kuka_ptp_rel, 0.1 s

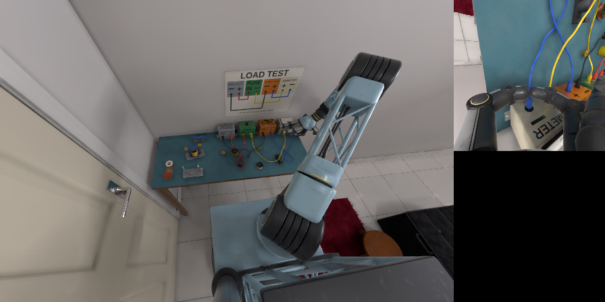R joints 41 58 -1 84 28 64 -149, 635 -353 830, 1 55 -84, 0 84 55, 0, tips 0 -12 156, 30 125 157, 0 10 158, -30 115 165. Torso joints 521. Camera 11 194 1665, 55 -8 -83, -15 -99 0

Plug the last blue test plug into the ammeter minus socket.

PTP_REL {A1 -0.06, A2 0.08, A3 0.01, A4 -0.19, A5 -0.01, A6 0.09, A7 0.11}
